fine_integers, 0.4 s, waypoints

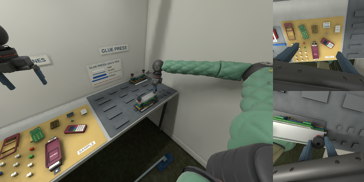R 669 -421 105, 0 0 -100, 68 -73 0, 35. L 677 299 322, 0 0 -100, 0 -100 0, 110. Base. Camera 142 -34 550, 75 -31 -59, -38 -92 0
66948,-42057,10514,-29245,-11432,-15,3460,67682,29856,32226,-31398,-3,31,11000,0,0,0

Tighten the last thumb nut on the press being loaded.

66963,-42085,10546,-31320,2254,-3,2801,67660,29849,32238,-31402,-2,45,11000,-1,0,2
